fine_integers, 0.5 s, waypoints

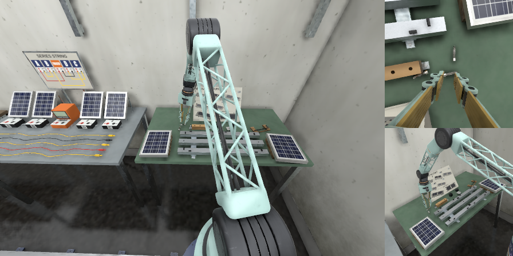R 843 -409 877, 5 15 -99, 86 50 12, 30. Base. Camera 45 156 1605, 59 -49 -64, -64 -77 0
84306,-40881,87653,-15376,-26916,-2463,2977,0,0,0

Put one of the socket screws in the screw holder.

82076,-42831,88383,-21232,-19276,-7776,2337,1,-6,2
